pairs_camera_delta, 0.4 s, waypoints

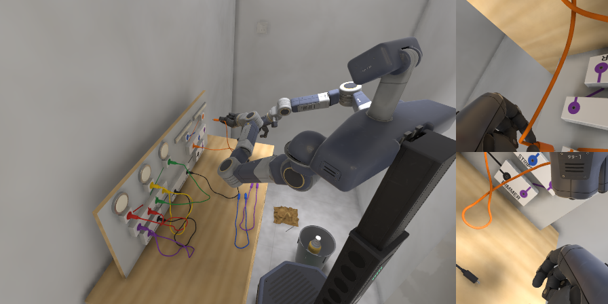R 164 -82 1353, 2 72 70, -96 -19 22, 11, tips 17 28 106, 17 66 107, 6 43 74, -10 40 66, -22 39 60. L -46 -170 1281, -91 -29 29, -26 -15 -96, 0, tips 18 -36 107, 19 -53 109, 7 -45 62, -11 -43 56, -22 -42 51. Base. Camera 878, 2 -80 -59

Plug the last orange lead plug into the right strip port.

R: position x=-1 y=+0 z=-1 rotation rx=+0.0 ry=+0.0 rz=-0.1 grip=+1 thumb thumb_x=+0 thumb_y=+0 thumb_z=+0 index index_x=+0 index_y=+0 index_z=+0 middle middle_x=+0 middle_y=+0 middle_z=-1 ring ring_x=+0 ring_y=+0 ring_z=-1 little little_x=+0 little_y=+0 little_z=+0 | L: position x=-27 y=-10 z=+6 rotation rx=-1.7 ry=-2.2 rz=-0.9 grip=+1 thumb thumb_x=+1 thumb_y=-12 thumb_z=-7 index index_x=+3 index_y=+12 index_z=-8 middle middle_x=+0 middle_y=+0 middle_z=+0 ring ring_x=+0 ring_y=+0 ring_z=+0 little little_x=+1 little_y=+1 little_z=+1 | base forward=+0 left=+0 turn_left=+0.0
